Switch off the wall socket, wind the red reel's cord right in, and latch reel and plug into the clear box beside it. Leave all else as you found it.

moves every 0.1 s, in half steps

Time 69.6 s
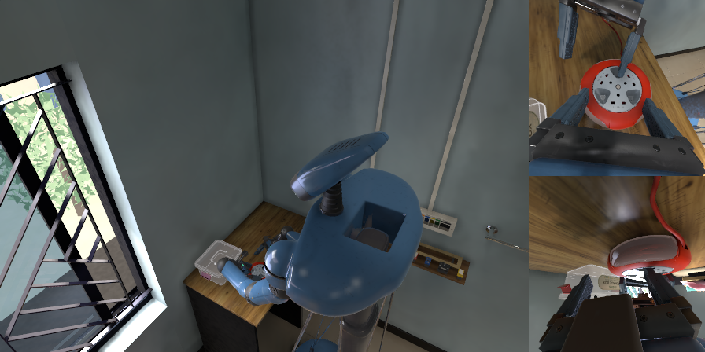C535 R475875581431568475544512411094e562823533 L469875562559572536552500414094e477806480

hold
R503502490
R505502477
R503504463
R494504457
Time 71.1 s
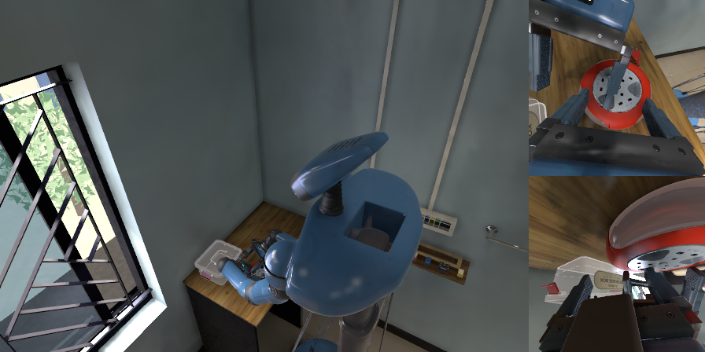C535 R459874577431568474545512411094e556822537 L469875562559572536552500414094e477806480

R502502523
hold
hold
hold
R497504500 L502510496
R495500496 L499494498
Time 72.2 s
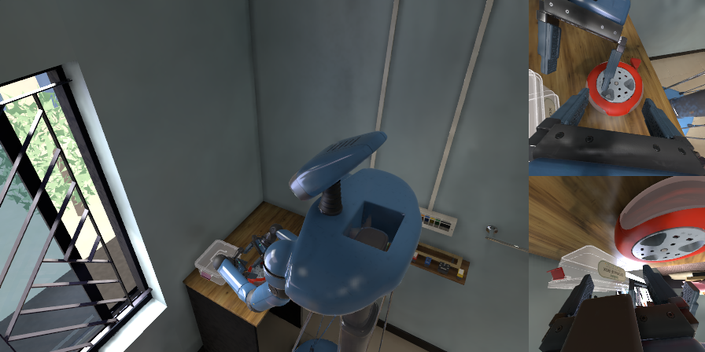C535 R461867579432569476549519415082e557822536 L464863558557573538556500417090e479810473

R516498501528478505470 L447460511497472502460
R517504503528478505500 L442468519497468502460
R518504502529476506500 L444470521497468502473
R517502500531476505500 L444468521500466503500
R517500500531478505500 L445470520500468503500
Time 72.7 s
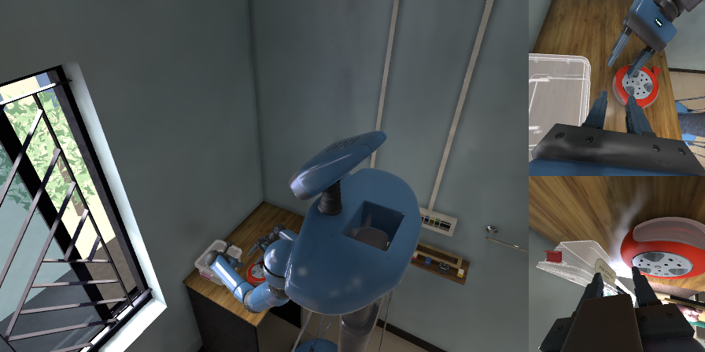C535 R465867579433572481564543437052e561823533 L448853563542575551577500437034e476810472

R519500499528478505500 L449490524497474502500
R518500502530476503500 L454508535498480501500
R517502503530476503500 L467522536
R516502501529478506500 L479528530
R517500500529478506500 L492518516
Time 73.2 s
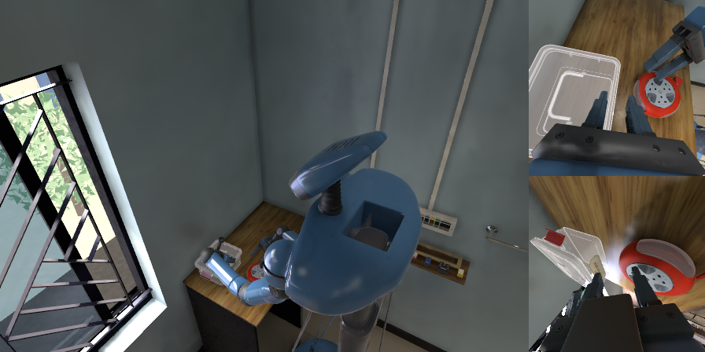C535 R470867579433573487573560466052e565823529 L438856571534576555586499449034e471804478

R519500499530476503500
R519500499530476503500
R517500500531478505500
R517500500531478505500
R517500500528476505500
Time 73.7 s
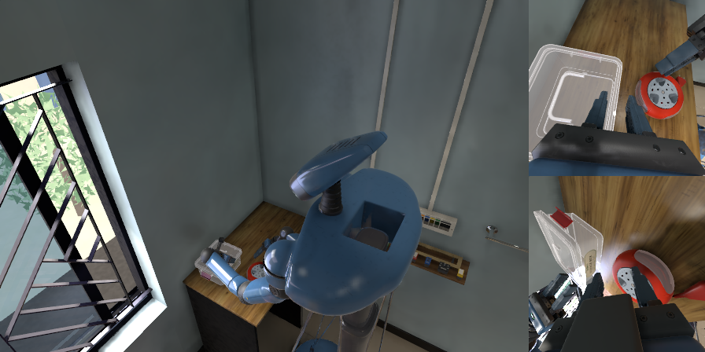C535 R475867579432573493573568502052e569823525 L438856571534576555586500449034e471804479

R518500502528476505500
R517500503531478505500 L500500500
R517500500531478505500
R516498498530476503500
R516498498528476505500
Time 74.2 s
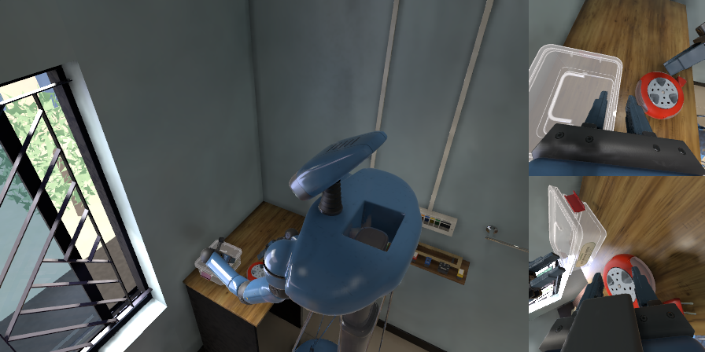C535 R480867579430572498566565537052e573823520 L438856571534576555586500449034e471804479

R516500501529478506500
R516506501528478505500
R514516500525480504500 L500500500
R510528500517488503500
R504536499
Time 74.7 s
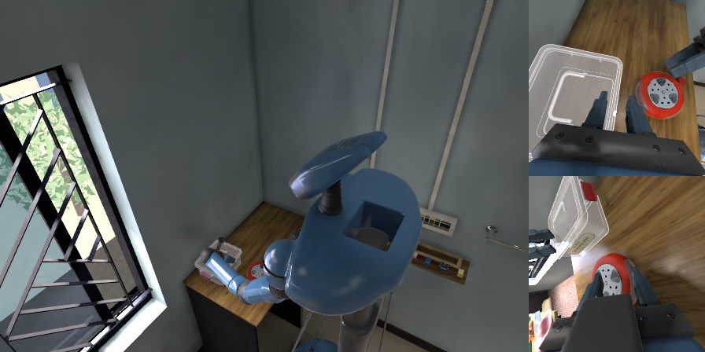C535 R483871580427569501555556562052e575822516 L438856571534576555586500449034e471804479

R502526499503498500500
hold
hold
hold
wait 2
R500498497
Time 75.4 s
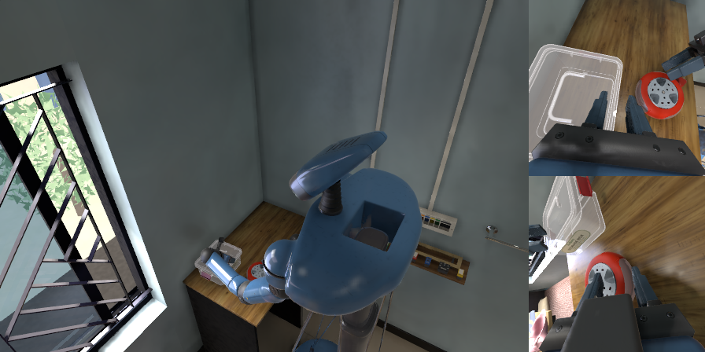C535 R484874579427569502554556563052e575822516 L438856571534576555586500449034e471804479

R502496496
hold
hold
hold
R495502503500490500500 L501504502
R491506504500480500500 L501510502
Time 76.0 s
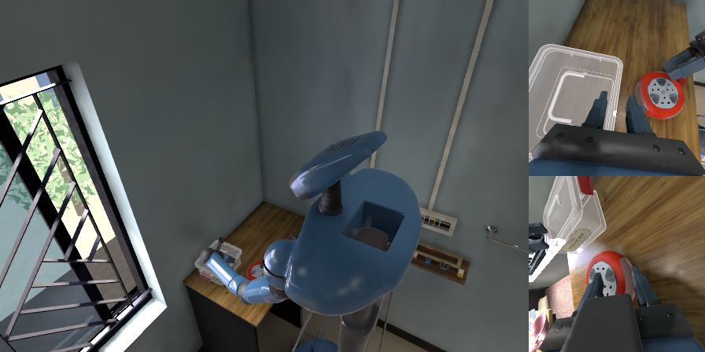C535 R483874579427568500552556565052e575822517 L438857571534576555586500449034e471804479

R485508506499472498500 L500512500498500501500
R483510507499466498500 L500512500
R483512507500466500500 L500512500
R486514505500470500500 L500512500
R491522501500482500500 L500510500
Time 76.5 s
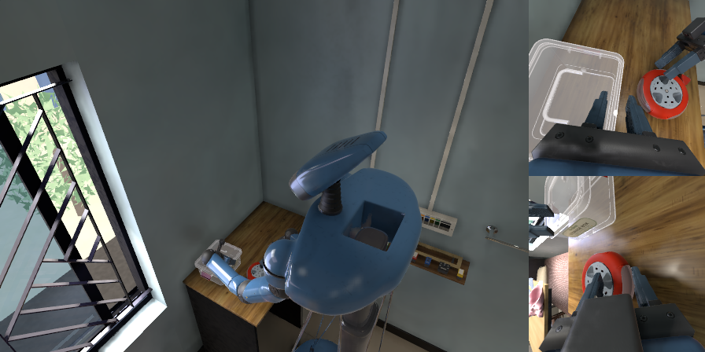C535 R479877581431569479532556577052e566823529 L438860571533577555586500449034e470803480

R498526497 L500508500
R499518496 L500504500
R499506498500500500500
R500500500
R501498502499500498484 L500504500500500500466
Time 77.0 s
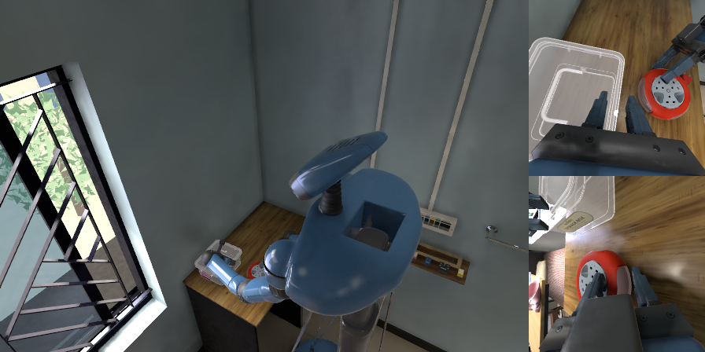C535 R479881580431569476529556577052e564823530 L438861572533577555586500449034e470803480

hold
R498500501500500500500
hold
hold
hold
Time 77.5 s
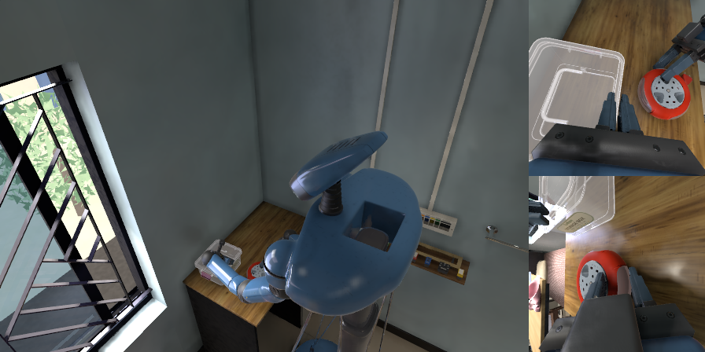C535 R479880580431569476530556577043e564823531 L438861572533576555586500449010e470803480

R500502500500500500491
hold
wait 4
R500498500 L500500497
R500482500502500499500 L500486497
R500464500506500498500 L500470500
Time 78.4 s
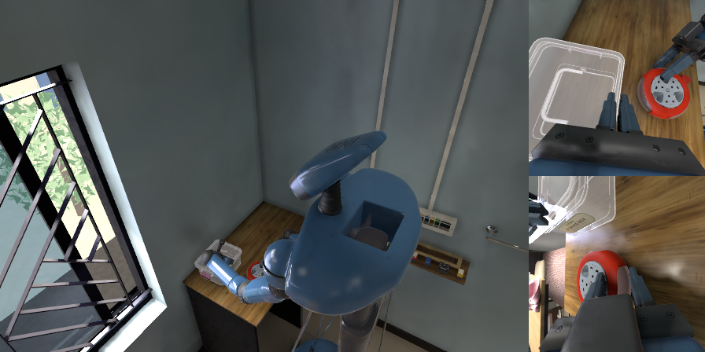C535 R479878581432570478530554578043e565823530 L437859571533577555586500449010e470804479

R499454498506500498500 L500462500
R500456497504500499500 L502464499
R500470497 L502476499
hold
hold
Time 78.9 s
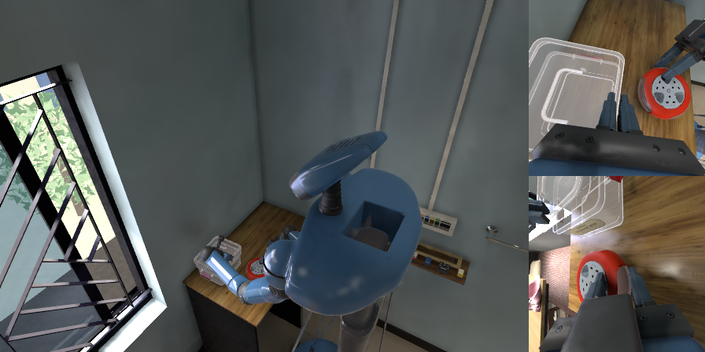C535 R479871580433571480531551580043e566823528 L438853571533577555586500449010e471804479

hold
hold
hold
R492472503500496500500 L491498477502500506500
R483444504503494500500 L479498454504500509500
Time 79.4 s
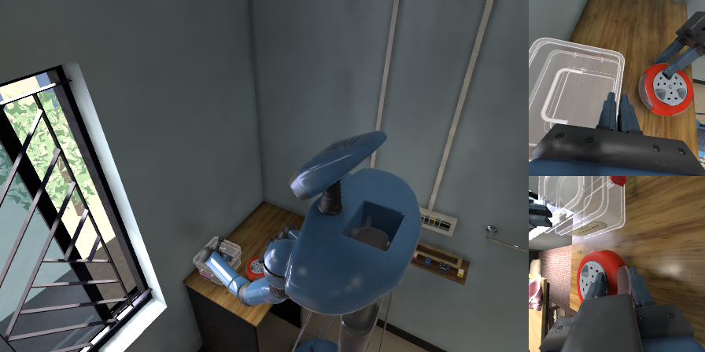C535 R477867581433572479529551581043e565823529 L436853568531577556586503449010e471805477

R475418506506490498500 L465498431508500511500
R469406505506488498500 L458498417510500515500
R455408510507488500500 L456498408509500516500
R442424512507488500500 L458498410509500516500
R424446515506486498500 L457498413509500516500
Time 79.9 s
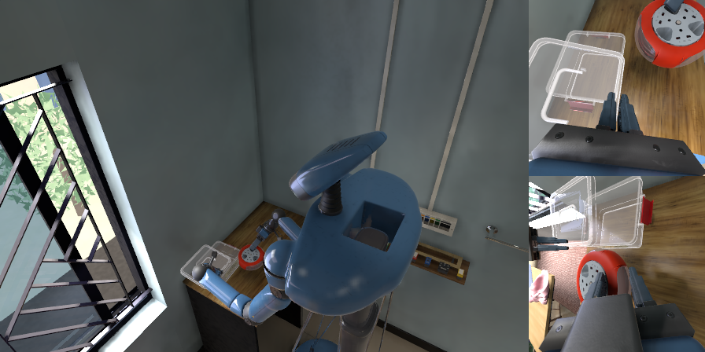C535 R465846583437575478521543588043e557822538 L425853545520575562584519450010e476814462

R411464517504486499500 L457498413509500516500
R402476518506488501500 L456498411509500516500
R398482519506488501500 L458500414508500514500
R398484519504488499500 L468498432507500510500
R398486519504488499500 L478498452506500508500
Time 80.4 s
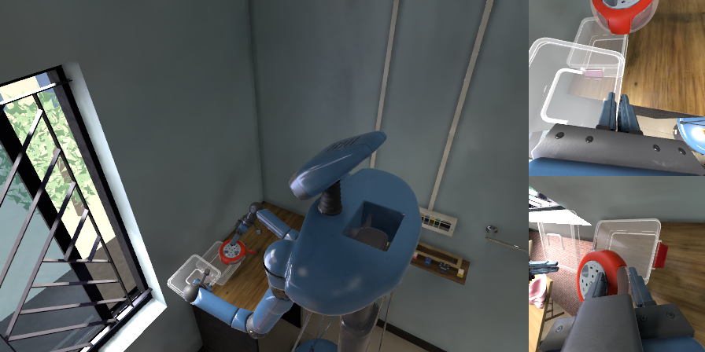C535 R438841588441577474510538592043e535813553 L414852524511572568581533452010e480818450

R399486521506488501500 L489500474
R402488521506488501500
R410498518503490500500
R426514514503494500500 L501498502
R459542507503500500500
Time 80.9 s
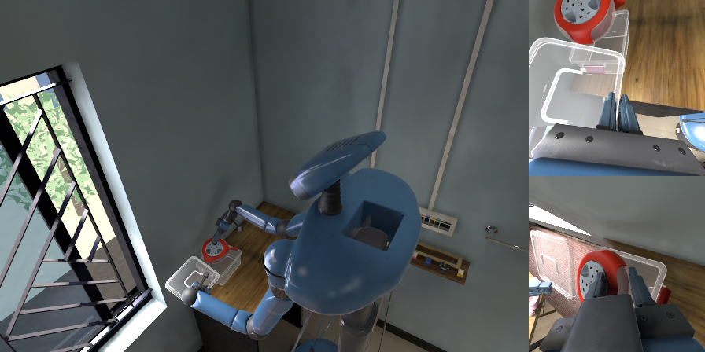C535 R413842593444578473502534594043e514796563 L413852522510572568581534452010e480818449

R491566501500506500500
R512574499498512501500
R519568499498516501500
R522564499500524500500
R522558499500530500500
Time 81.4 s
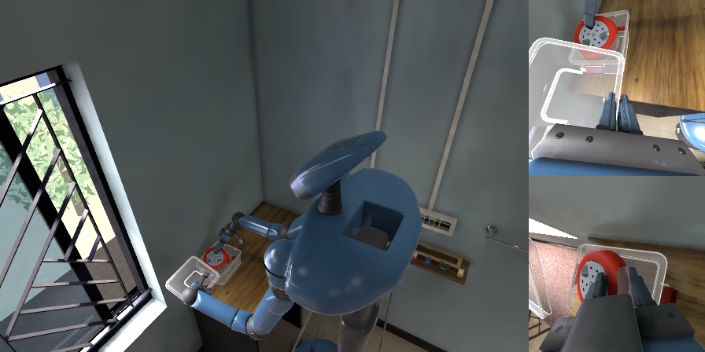C535 R416861593440578483517533593043e516800560 L413852522510572568581534452010e480818449

R520550498500528500500
R518542497497524500500
R513534498497516500500
R507530500500506500510
R503516500500502500508
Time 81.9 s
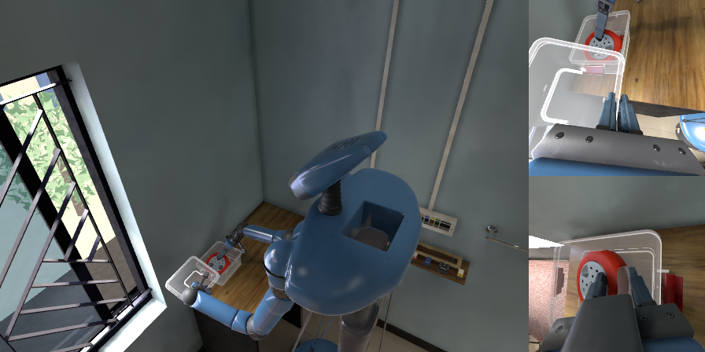C535 R419872593438578492531533589043e521805556 L413852522510572569581534452010e480818449

hold
hold
hold
hold
hold
hold
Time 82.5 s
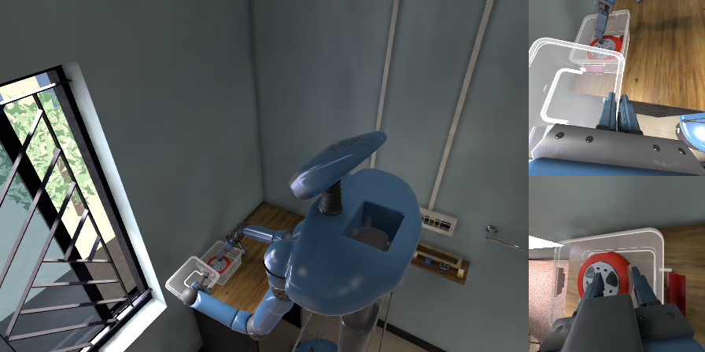C535 R419872593438578492531534589051e521805556 L413852522510572569581534452010e480818449

R503498500
R506482501
R508462501
R510442500
R510424500
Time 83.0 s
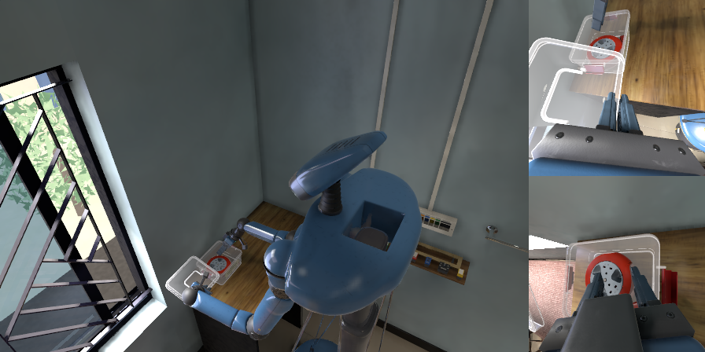C535 R421862593438578492532534589051e524807555 L413852522510572569581534452010e480818449

R508410501
R510404503501498502500
R521420512506496505500
R534448520511492509500
R549484531517488513500
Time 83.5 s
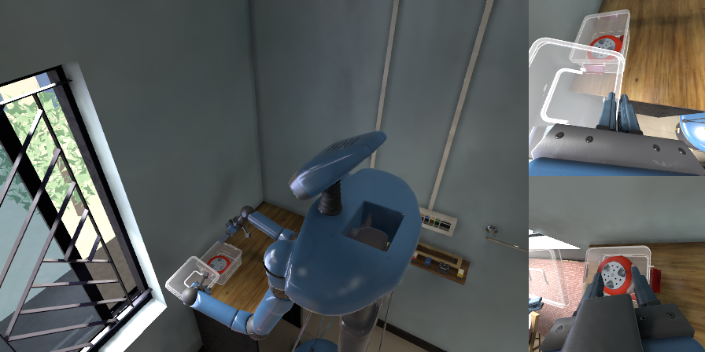C535 R427843596435576494526529592051e529810554 L413852522510572569581534452010e480818449

R561512540523486518500
R564526545527484520500
R564528545527484520500
R565526542526484519500
R564526541526484519500
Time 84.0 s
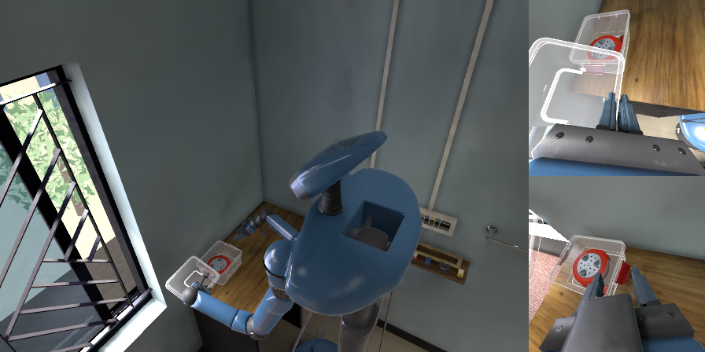C535 R445849608423563500508509599051e544817550 L413852522510572569581534452010e480818449

R550520533520488515500
R536514523515492511500
R519506513
hold
R498500501500500500500
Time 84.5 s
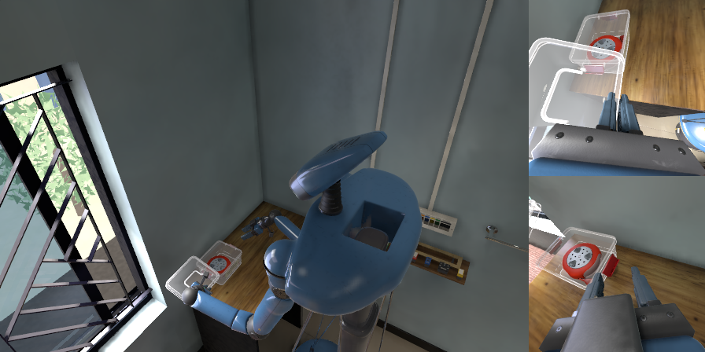C535 R452852613418558502502500600051e549819549 L413852522510572569581534452010e480818449

hold
hold
hold
R502522496 L512498521499502498500
R504548495 L524500544498502494500
R504572495 L534500564497502490500
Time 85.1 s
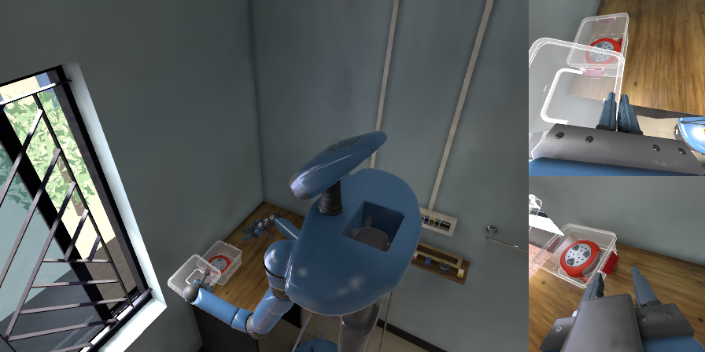C535 R452857612418558502502500600051e550819549 L416852526513572568581532451010e480817451

R504580495500502500500 L541500579495502486500
R504570495 L546500585495502486500
R505550497 L546500585495502486500
R503524498 L546500585497502485500
L548500584497502485500
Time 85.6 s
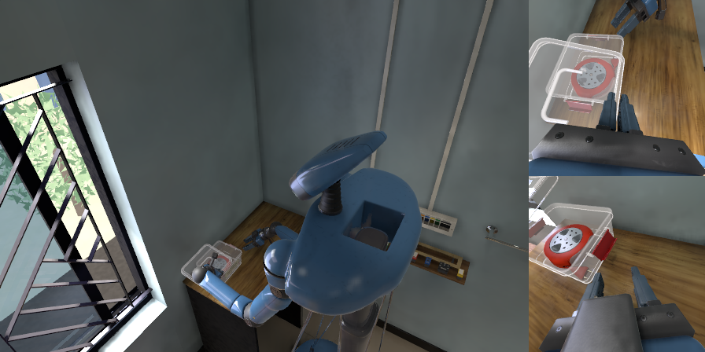C535 R452873611418557502503500600051e549818549 L428853549524573564584518448010e476814462

L547498582497502485500
L543500577496502488500
R500500500 L533508560497500492500
L521516539498500494500
L511522519
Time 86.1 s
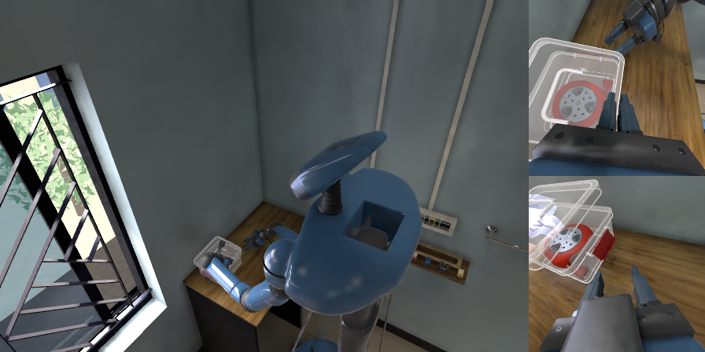C535 R452873611418558502503500600051e549818549 L438855568532572561584507447010e473808473

L505526511
L500516514
L497504520
L498504514494500499500
L499510506489500498500
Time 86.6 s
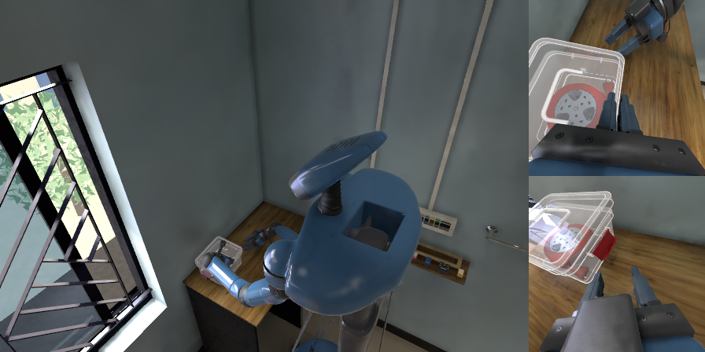C535 R452873611418558502503500600051e549818549 L438859572533573560584506447010e472805477

L498510501489500498500
L500510500492500499500
L500504500494500499500
hold
hold
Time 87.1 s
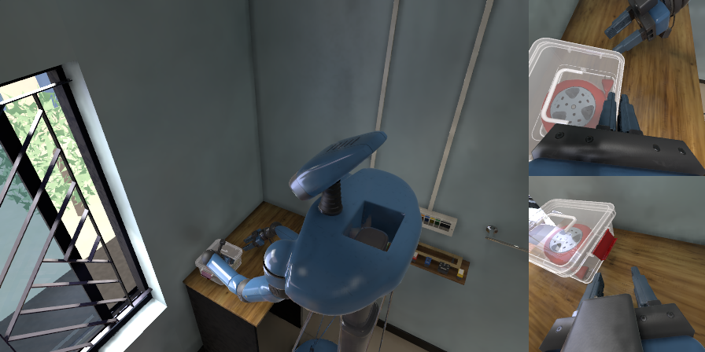C535 R452873611418558502503500600051e549818549 L438861572534576555585501447010e470802480

L502500499498500501518
L502498499
hold
L500496500500500500540
L495480496500498500500
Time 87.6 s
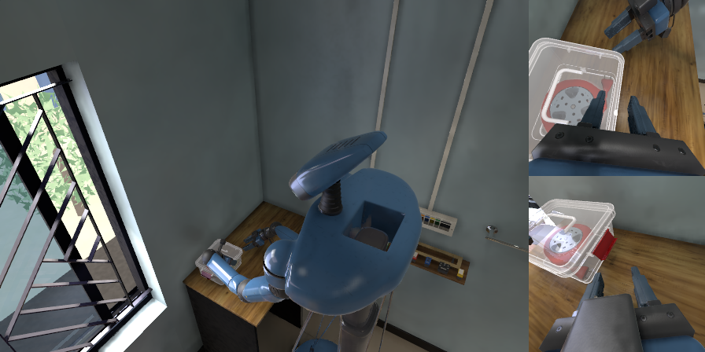C535 R452873611418558502503500600051e549818549 L438860572534577554585500447048e470803480

L490466490503494500500
L477476475504482499500
L464494460506470498500
L456502453509466499500
L457502450509466499500
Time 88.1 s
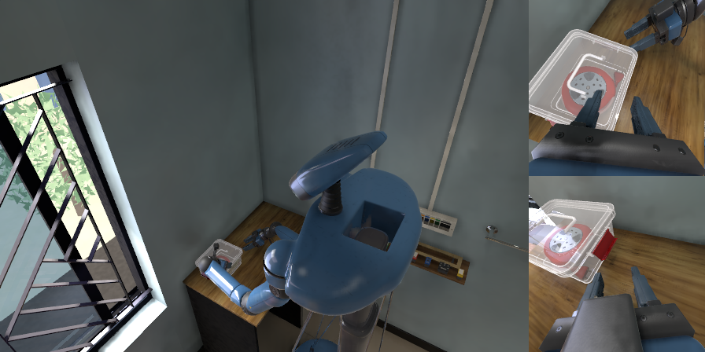C535 R452873611418558502503500600051e549818549 L430856563521573565594502467052e474810470

L455502451509464499500
L455504451509464499500
L455504451509464499500
L455504451509464499500
L455504451509466499500
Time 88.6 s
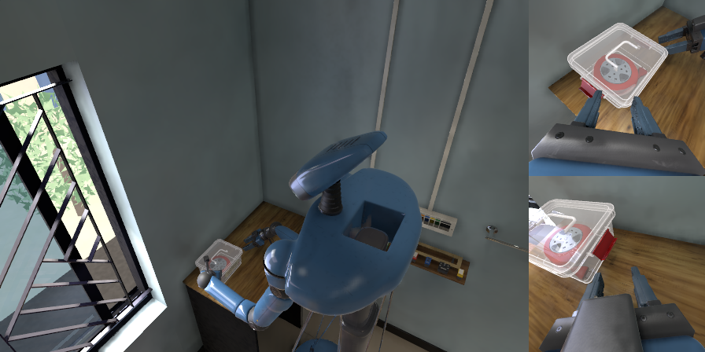C535 R452873611418558502503500600051e549818549 L417857549498567574600502501052e481816458

L457508454509466499500
L461524466510464500500
R500502500 L470546482508464501500
R490512497500502500500 L481568501510466503500
R483524493 L489580515511468505500
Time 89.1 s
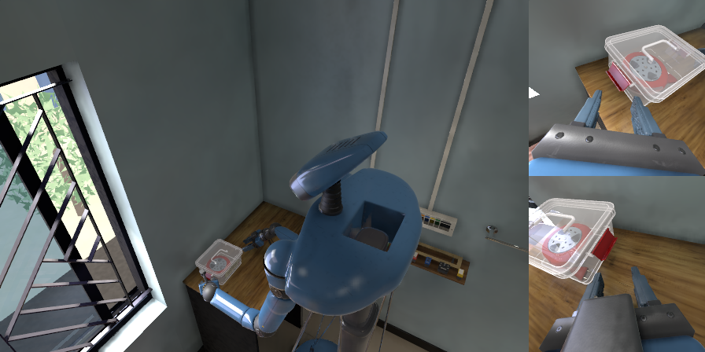C535 R451875610418558503504500600051e548818550 L409869544473560575594501533052e487819452

R480528492 L493574517510472503500
R481524494501500502500 L495554513506480501500
R489514495 L497528507501490502500
hold
hold
